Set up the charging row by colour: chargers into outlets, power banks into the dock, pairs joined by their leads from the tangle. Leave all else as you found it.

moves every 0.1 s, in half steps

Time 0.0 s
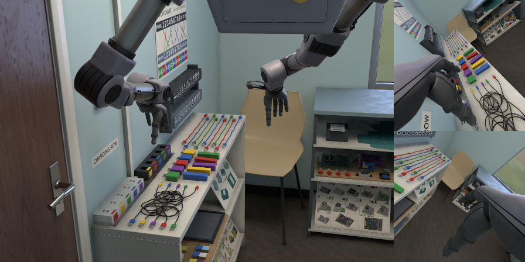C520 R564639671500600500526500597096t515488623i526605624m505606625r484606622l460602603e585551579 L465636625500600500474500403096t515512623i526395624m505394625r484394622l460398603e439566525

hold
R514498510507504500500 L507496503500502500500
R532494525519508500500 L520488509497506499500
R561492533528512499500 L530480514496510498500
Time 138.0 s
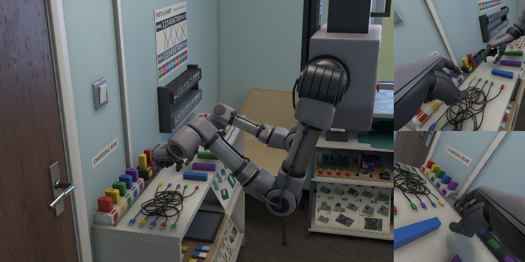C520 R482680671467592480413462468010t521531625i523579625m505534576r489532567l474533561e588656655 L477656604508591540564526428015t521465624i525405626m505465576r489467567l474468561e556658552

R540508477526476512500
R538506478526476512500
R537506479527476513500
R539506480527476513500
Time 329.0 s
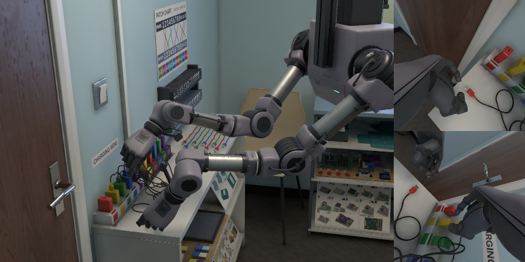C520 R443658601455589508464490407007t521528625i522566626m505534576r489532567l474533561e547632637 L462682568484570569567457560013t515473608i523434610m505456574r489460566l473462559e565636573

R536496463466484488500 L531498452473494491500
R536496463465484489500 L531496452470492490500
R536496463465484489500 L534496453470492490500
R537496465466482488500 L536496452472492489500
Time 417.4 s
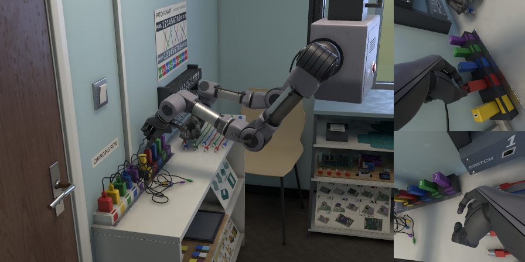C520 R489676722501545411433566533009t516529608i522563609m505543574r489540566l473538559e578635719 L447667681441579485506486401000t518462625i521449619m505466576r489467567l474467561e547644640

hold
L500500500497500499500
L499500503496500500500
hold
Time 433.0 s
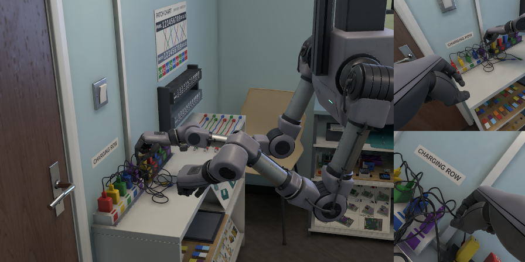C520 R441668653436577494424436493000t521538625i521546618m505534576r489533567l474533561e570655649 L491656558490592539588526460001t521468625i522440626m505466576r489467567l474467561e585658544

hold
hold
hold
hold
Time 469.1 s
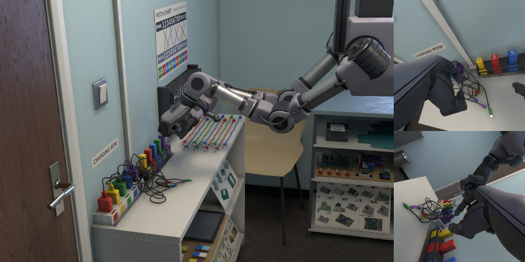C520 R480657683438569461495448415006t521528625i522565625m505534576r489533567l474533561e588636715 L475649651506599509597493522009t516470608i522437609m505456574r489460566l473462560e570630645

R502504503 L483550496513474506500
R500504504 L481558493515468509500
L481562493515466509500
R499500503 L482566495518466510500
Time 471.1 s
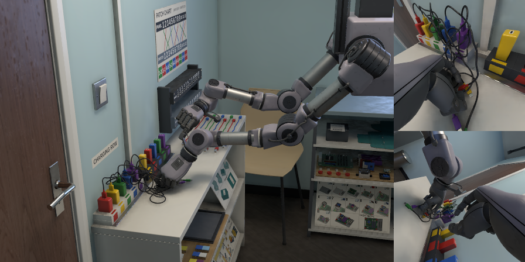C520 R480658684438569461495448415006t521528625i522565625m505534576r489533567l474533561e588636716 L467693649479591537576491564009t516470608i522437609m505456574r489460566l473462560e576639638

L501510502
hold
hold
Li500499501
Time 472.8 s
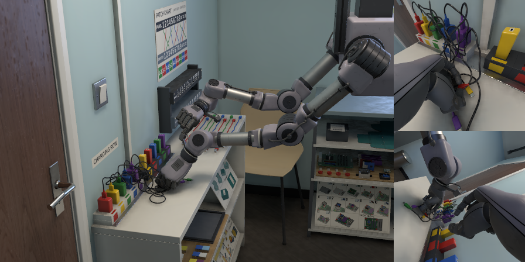C520 R480658684438569461495448415006t521528625i522565625m505534576r489533567l474533561e588636716 L467694649479591537576491564000t515464609i522441609m505456574r489460566l473462560e576639638

Lt500499499
Lt501497498i500504499m500500498r500500498l500500498
Lt501496497i500504498m500500497r500500497
Lm500500497r500500497l500500497
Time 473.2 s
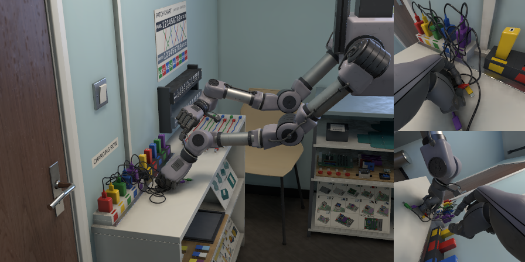C520 R480658684438569461495448415006t521528625i522565625m505534576r489533567l474533561e588636716 L467694649479591537576491564000t515463608i522441609m505456573r489460565l473462558e576639638

Li500504498m500500497r500500497
Lm500500497r500500497l500500498
Lm500500497r500500497l500500498
Lm500500497r500500497l500500498
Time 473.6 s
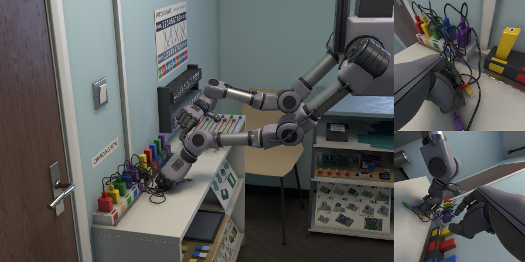C520 R480658684438569461495448415006t521528625i522565625m505534576r489533567l474533561e588636716 L467694649479591537576491564000t516463608i522441609m505456569r489460561l473462556e576639638

Lm500500497l500500498
Lm500500497r500499498l500499498
Lm500499498
Lr500499499l500499499
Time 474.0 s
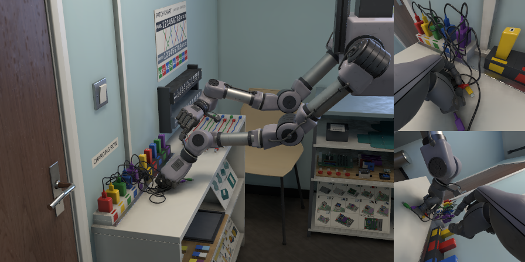C520 R480658684438569461495448415006t521528625i522565625m505534576r489533567l474533561e588636716 L467694649479591537576491564000t516463608i522441609m505456565r488459558l473462554e576639638

Lr500499499l500499499
hold
hold
L500496500
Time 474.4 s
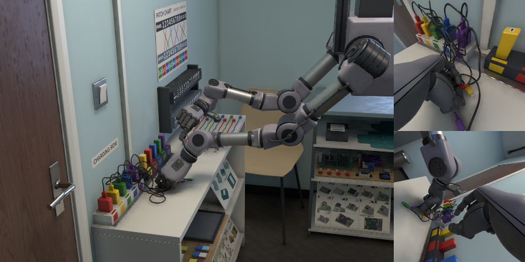C520 R480658684438569461495448415006t521528625i522565625m505534576r489533567l474533561e588636716 L467694649479591537576491564000t515463608i522441609m505455565r488458557l472461552e576639638

L500484500
L500470504501502502500
L502462511506504501500
L504462521512510504500
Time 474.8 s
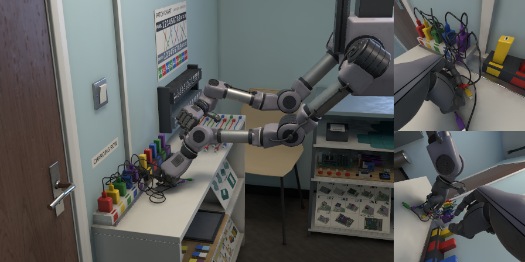C520 R480658684438569461495448415006t521528625i522565625m505534576r489533567l474533561e588636716 L467690649479590538577491564000t515463608i522442609m505455565r488458557l472461552e578640638

L506466536520516506500
L510472546524520508500
L510472550528524511500i500503498
L509472551529524512500t500499500i500502499m500501501r500500501l500500501
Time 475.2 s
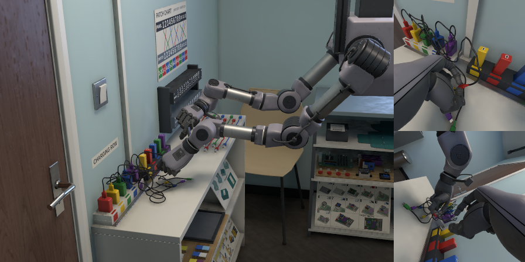C520 R480658684438569461495448415006t521528625i522565625m505534576r489533567l474533561e588636716 L469682660481581556586486550000t516463607i522442609m505455565r488458557l472461552e581642638

L509472551529524512500m500501502r500500502
L510470553529524512500l500501502
L511470552529524512500t501498500
L510472546526520512500t501497499i500503498
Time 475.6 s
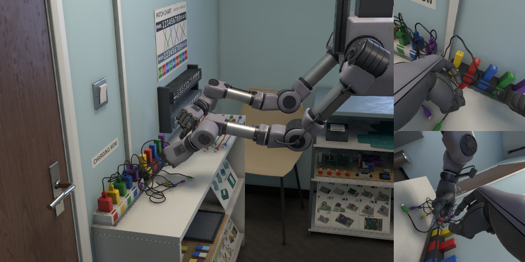C520 R480658684438569461495448415006t521528625i522565625m505534576r489533567l474533561e588636716 L471675671485566574594486531000t515463608i522441610m505456567r488458559l473461554e583644637

L508474540522518512500l500500499
L505480527514512508500i500504498m500500499r500500499
L502490511507506503500l500499498
Lm500499498
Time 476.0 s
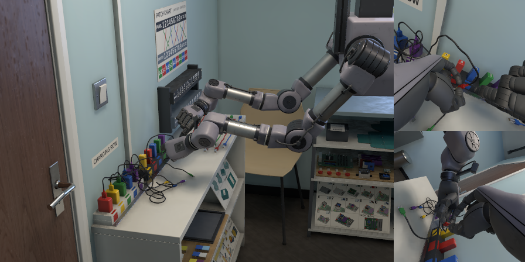C520 R480658684438569461495448415006t521528625i522565625m505534576r489533567l474533561e588636716 L472671678488557582597489522000t516463608i522442609m505456566r488458559l473461553e584644637

Lr500500499
hold
hold
hold
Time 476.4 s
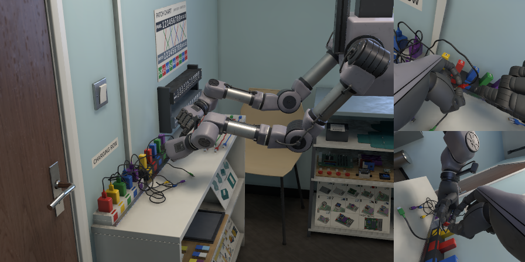C520 R480658684438569461495448415006t521528625i522565625m505534576r489533567l474533561e588636716 L472671677489556582597489521000t516463608i522442609m505455565r488458558l472461552e584644636

hold
R486496500500504500500 L495488508499496498500
R474492500500510500500 L491478515496492498500
R467488500501512502500 L484470520496490498500
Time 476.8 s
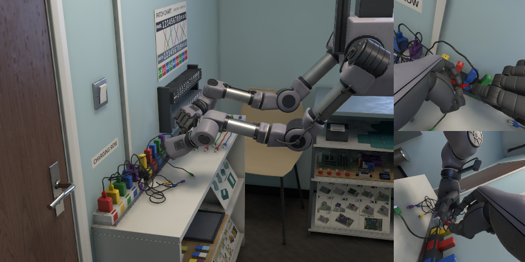C520 R478658684438569462493448415006t521528625i522565625m505534576r489533567l474533561e587635716 L472670678487557581596488523000t516463608i522442609m505455565r488458558l472461552e583643639

R467492500501512502500 L487474517496492498500
R470506493 L494484509497494499500
R472518489 L498494504
R479522489
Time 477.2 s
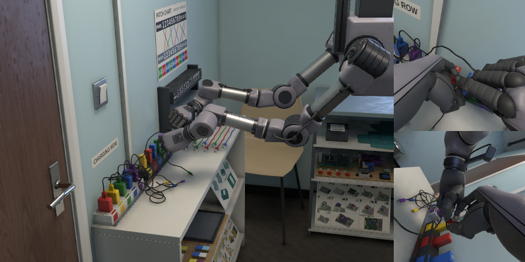C520 R471658683435568467488448416006t521528625i522565625m505534576r489533567l474533561e582630715 L469665681484559579595488529000t516463608i522442609m505455565r488458558l472461552e582642642

R487516494
R493508497
hold
hold
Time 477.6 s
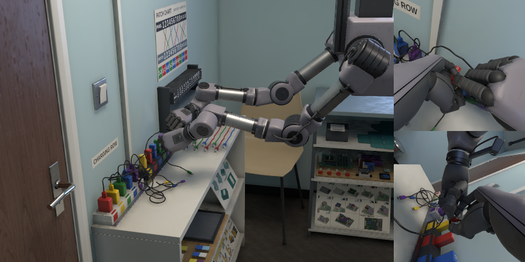C520 R469660682435568467488448416006t521528625i522565625m505534576r489533567l474533561e580627716 L469665681484559579595488529000t516463608i522442609m505455565r488458558l472461552e582642642

hold
hold
Rt500506500i500495500
Rt501520496i498483496
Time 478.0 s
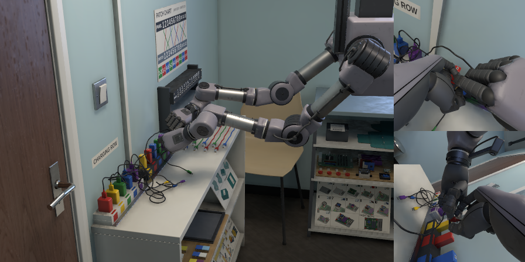C520 R469660682435568467488448416004t521530625i522564626m505534576r489533567l474533561e580627716 L469665681484559579595488529000t516463608i522442609m505455565r488458558l472461552e582642642

hold
Rt501517495
Rt503522492i499485493 Lt500498500i500502499m500500501r500500501l500500501
Rt504529487i498478488 Lm500501502
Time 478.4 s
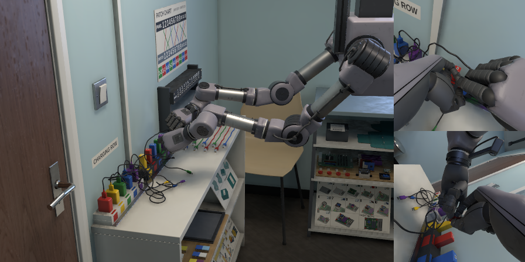C520 R469660682435568467488448416000t521540624i521557625m505534576r489533567l474533561e580627716 L469665681484559579595488529000t516463608i522441610m505455565r488458558l472461553e582642642

Rt505533483 Lt500498499r500501502l500501502
Lm500501502
Rt505531484
Li500503499m500500501
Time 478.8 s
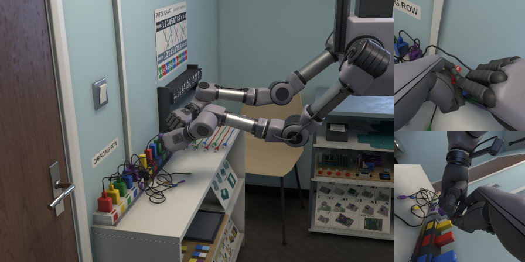C520 R469660682435568467488448415000t521543624i521558625m505534576r489533567l474533561e580627716 L469665681484559579595488529000t515462608i522441610m505457567r488459560l473461554e582642642

Lt501498499
Li500504498m500499499r500499499l500499499
Lt501497499m500499498
Lt501498499
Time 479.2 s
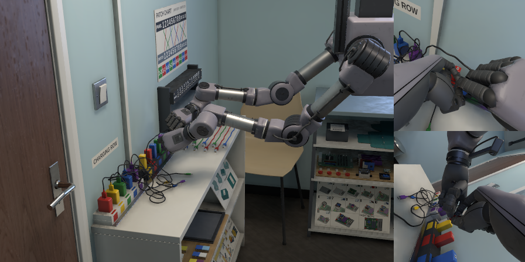C520 R469660682435568467488448415000t521543624i521559625m505534576r489533567l474533561e580627716 L469665681484559579595488529000t515462608i522441609m505456567r488458559l472461554e582642642

Lt500499500i500501500m500501500r500501500l500501500
R499500498 Lt500501500i500499500m500501502r500501501l500501501
hold
Lt500502500i500499500m500500501
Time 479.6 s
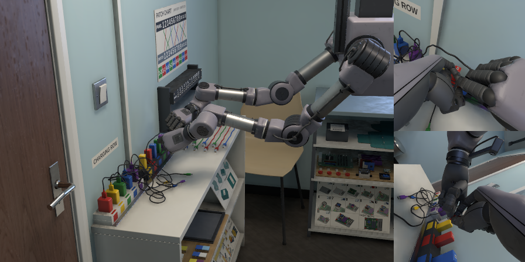C520 R469660682435568467488448415000t522544624i521559625m505534576r489533567l474533561e580627716 L469665681484559579595488529000t515463607i522440610m505457567r488459560l473462554e582642642

Li500499500
Lt500504500i500497500
Lt500505500i500496500
Lm500500501r500500501
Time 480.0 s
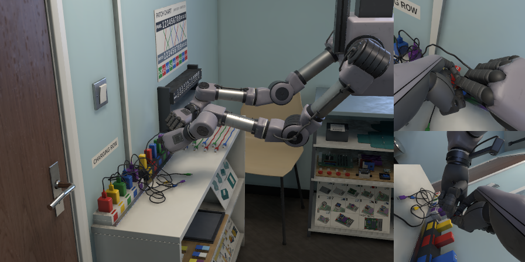C520 R469660682435568467488448416000t522544623i522559625m505534576r489533567l474533561e580627716 L470665681484559579595488529004t515466607i522438610m505456568r488459560l473462554e582642642

Lt500503501i500499500m500500503r500501503l500501503
Lt500502501i500501500m500500505r500501504l500501504
Lr500501504
Lm500500503r500500503l500500502
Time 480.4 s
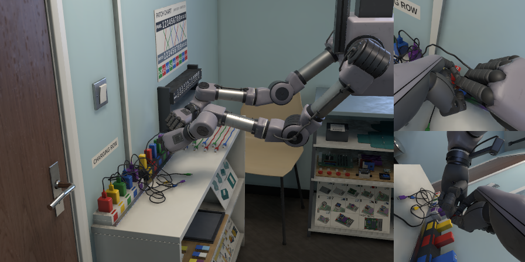C520 R469660682435568467488448416000t522544623i522559625m505534576r489533567l474533561e580627716 L470665681484559579595488529009t515470608i522436610m505457572r489460563l473462558e582642642

L501500494
L503502489m500500501l500500501
L507506481m500500501r500500501
L509506473
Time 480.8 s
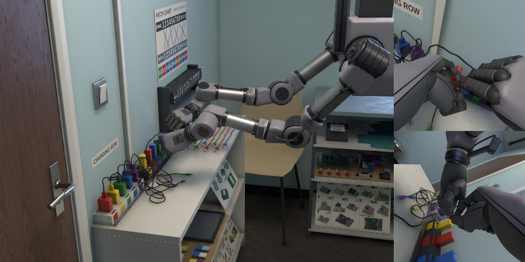C520 R469660682435568467488448416000t522544623i522559625m505534576r489533567l474533561e580627716 L470666679484559579595488529009t515470608i522437610m505457574r489460566l473462559e583643641

L514504458t501501500
L515500448
L510500463
hold
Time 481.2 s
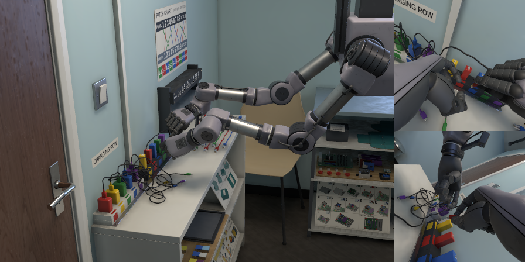C520 R469660682435568467488448416000t522544623i522559625m505534576r489533567l474533561e580627716 L473666670484559579595488529010t516471608i522437610m505457574r489460566l473462559e586646635

hold
hold
hold
hold
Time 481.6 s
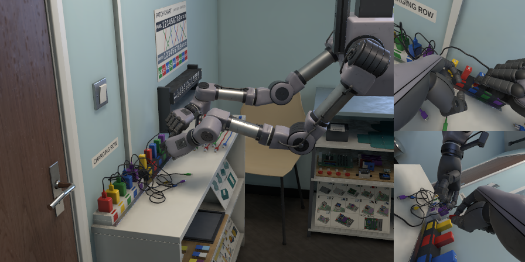C520 R469660682435568467488448416000t522544623i522559625m505534576r489533567l474533561e580627716 L473666670484559579595488529010t516471608i522437610m505457574r489460566l473462559e586646635

Ri499482491
Ri498481491
Rt503527485i498479491
hold
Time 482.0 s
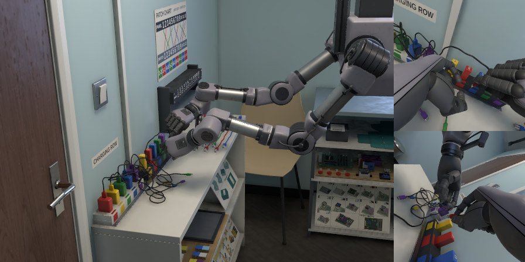C520 R469660682435568467488448416000t522547623i522562625m505534576r489533567l474533561e580627716 L473666670484559579595488529010t516471608i522437610m505457574r489460566l473462559e586646635

Rt502525486i498478491
Rt503525486i498479490
hold
hold
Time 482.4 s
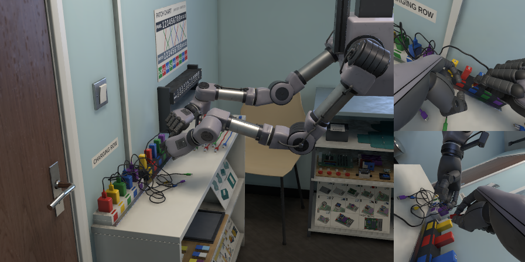C520 R469660682435568467488448416000t521547623i522562625m505534576r489533567l474533561e580627716 L473666670484559579595488529010t516471608i522437610m505457574r489460566l473462559e586646635

hold
B503503503
B512511510
B524522519
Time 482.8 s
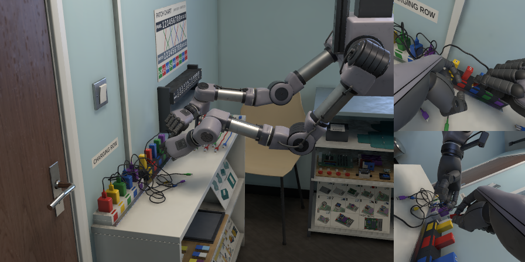C520 R468661680435569466489448415000t521547623i522562625m505534576r489533567l474533561e578627714 L472667668483559579595487530010t516471608i522437610m505457574r489460566l473462559e584646633

B533532527
B536535530
B532531527
B522520519
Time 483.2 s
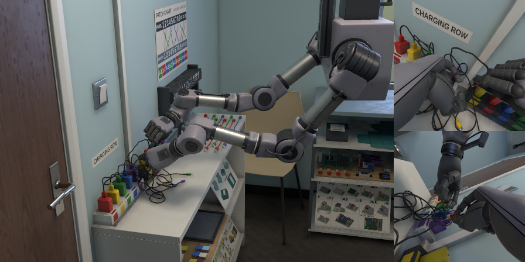C520 R450660652438568461496448415000t521547623i522562625m505534576r489533567l474533561e559627697 L455666641476559577592488537010t516471608i522437610m505457574r489460566l473462559e571646617

B510509509
hold
hold
hold
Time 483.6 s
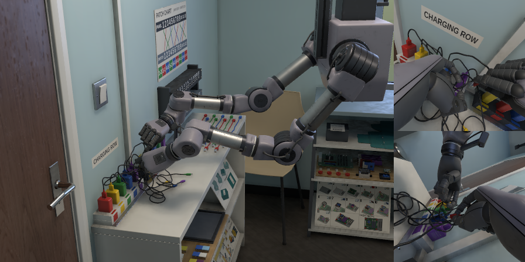C520 R448660649439569460497448415000t521547623i522562625m505534576r489533567l474533561e555627694 L454666637476559577591488538010t516471608i522437610m505457574r489460566l473462559e569646614

L498498497
hold
hold
hold
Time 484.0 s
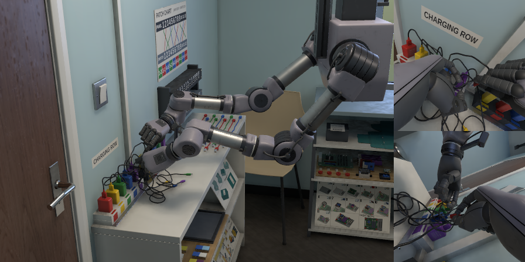C520 R448660649439568460497448415000t521547623i522562625m505534576r489533567l474533561e555627694 L453666637475559577591488539010t516471608i522437610m505457574r489460566l473462559e569646614

hold
R497498521506504501500 L503506498497500499500
R496498543513506501500 L509514499
R496498564517510501500 L512518500496502500500
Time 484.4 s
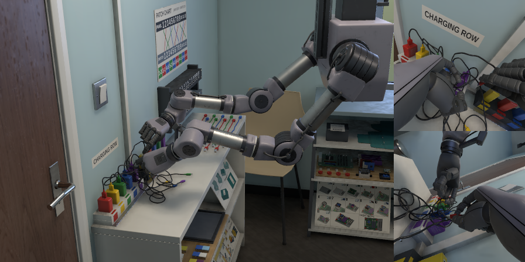C520 R448660653437570465496451413000t521547623i522562625m505534576r489533567l474533561e556629695 L454667637476560576591488539010t516471608i522437610m505457574r489460566l473462559e570647614

R496496573520512502500 L513520499493502500500
R497494582521514503500 L514520496493502500500
R498494584521516503500 L515522498494502499500
R502494582520516502500 L512520497494502499500
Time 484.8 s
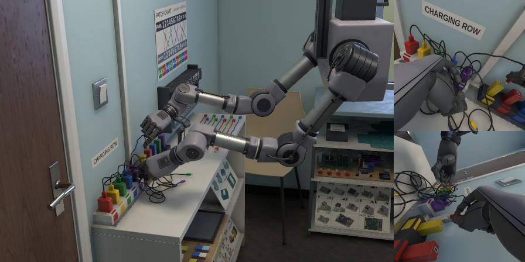C520 R447659670433572481487464407000t521547623i522562625m505534576r489533567l474533561e560633698 L457672636477563574592490538010t516471608i522437610m505457574r489460566l473462559e573648614

R504498571517516501500 L511518498494502499500
R502510553513512501500 L511518498496500500500
R503522531507508500500 L511516498496500500500
R501518513504504500500
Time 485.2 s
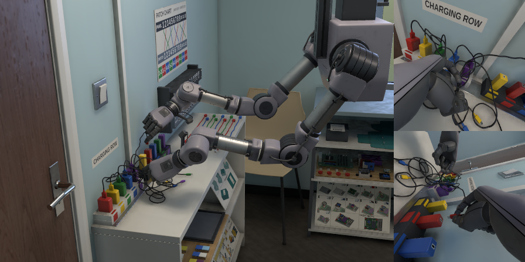C520 R447661682432573494480473406000t521547623i522562625m505534576r489533567l474533561e562636701 L460676636477566572592491538010t516471608i522437610m505457574r489460566l473462559e575649615

hold
R497500499
L500500500
hold
hold
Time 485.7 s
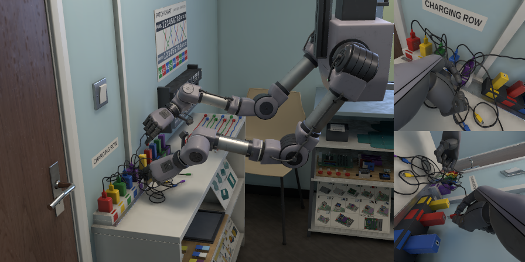C520 R447662683432573495479474406000t521547623i522562625m505534576r489533567l474533561e562636701 L460676636477566571592491538010t516471608i522437610m505457574r489460566l473462559e575649615

L501500502
R501498502
hold
hold
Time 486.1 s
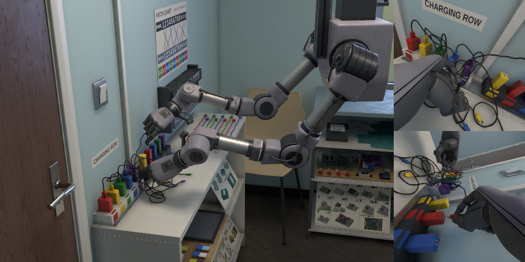C520 R447661683432573495479474406000t521547623i522562625m505534576r489533567l474533561e563637701 L460676636477566571592491538010t516471608i522437610m505457574r489460566l473462559e575649615

hold
R500508500500496500500
R500514500500492500500
R498510501
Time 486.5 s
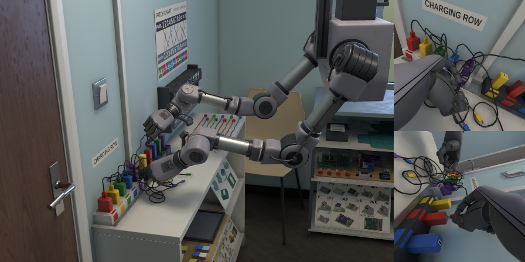C520 R447663683432573493482474405000t521547623i522562625m505534576r489533567l474533561e562636702 L460676636477566571592491538010t516471608i522437610m505457574r489460566l473462559e575649615

hold
hold
hold
R502502499501498502500
R502506499
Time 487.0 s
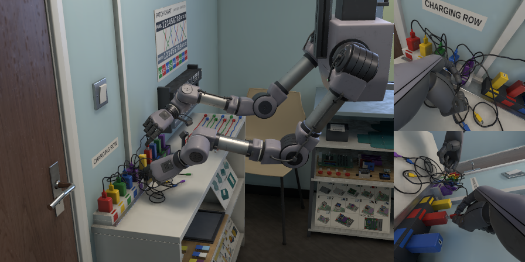C520 R447663683432573492483474405000t521547623i522562625m505534576r489533567l474533561e562636702 L460676636477566571592491538010t516471608i522437610m505457574r489460566l473462559e575649615

R502506499498498501500
R500504500
R500506500
R500508500498500501500
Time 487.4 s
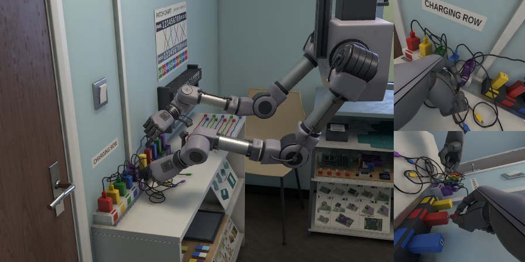C520 R447664683432572491484473405000t520547623i522562625m505534576r489533567l474533561e562636703 L460676636477566571592491538010t516471608i522437610m505457574r489460566l473462559e575649615

R503510501
R503512501497500499500
R503510501497500499500
hold
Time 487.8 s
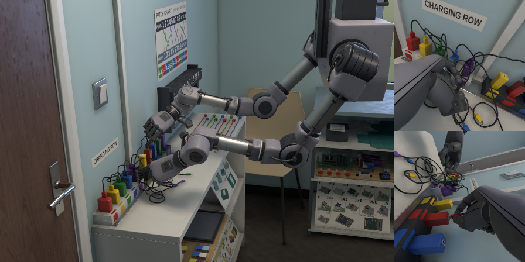C520 R447665683431572490484471406000t520548622i522563625m505534576r489533567l474533561e562637703 L460676636477566571592491538010t516471608i522437610m505457574r489460566l473462559e575649615

hold
hold
R503512501497500499500
R504516502
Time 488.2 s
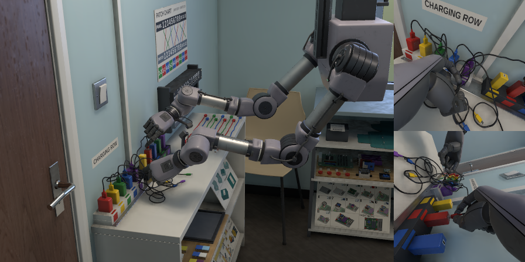C520 R447665683431571489484470406000t519549622i522563625m505534576r489533567l474533561e562637704 L460676636477566571592491538010t516471608i522437610m505457574r489460566l473462559e575649615

R504518502497500499500
R504520502
R506520501
R506522501
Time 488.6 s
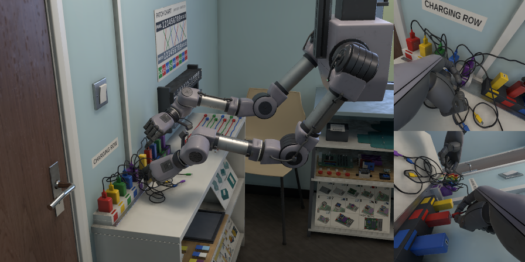C520 R447666683430571488484468406000t519552620i522566625m505535576r489533567l474533561e563637704 L459676636477566571592491538010t516471608i522437610m505457574r489460566l473462559e575649615

R506522501 L503502501
R506522501
R507522500t510518490
Rt513517490
